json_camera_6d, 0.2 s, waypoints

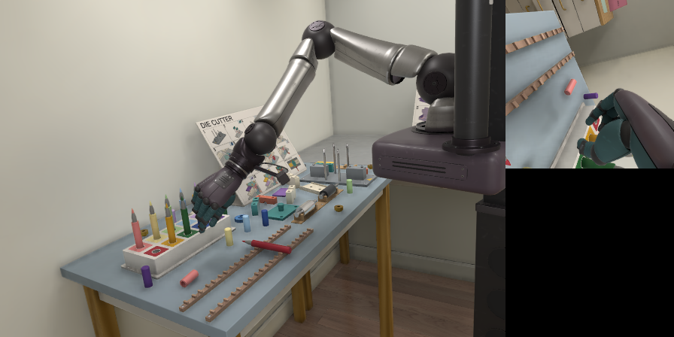R -105 132 897, -37 81 45, -50 23 -83, 12, tips 15 27 124, 15 67 126, 7 42 72, -10 41 65, -22 39 59. Base. Camera 420, -11 -96 -25
{"arm": {"position": [-0.105, 0.132, 0.897], "rotation": [0.780, 0.537, -0.323, -0.504, 0.231, -0.832], "gripper": 0.012, "thumb": [0.015, 0.027, 0.124], "index": [0.015, 0.067, 0.126], "middle": [0.007, 0.042, 0.072], "ring": [-0.010, 0.041, 0.065], "little": [-0.022, 0.039, 0.059]}, "base": [0.000, 0.000, 0.000]}

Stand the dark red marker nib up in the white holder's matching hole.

{"arm": {"position": [-0.081, 0.131, 0.898], "rotation": [0.830, 0.360, -0.426, -0.520, 0.224, -0.824], "gripper": 0.013, "thumb": [0.015, 0.027, 0.124], "index": [0.016, 0.066, 0.126], "middle": [0.007, 0.043, 0.074], "ring": [-0.010, 0.040, 0.066], "little": [-0.021, 0.039, 0.060]}, "base": [0.000, 0.000, 0.000]}
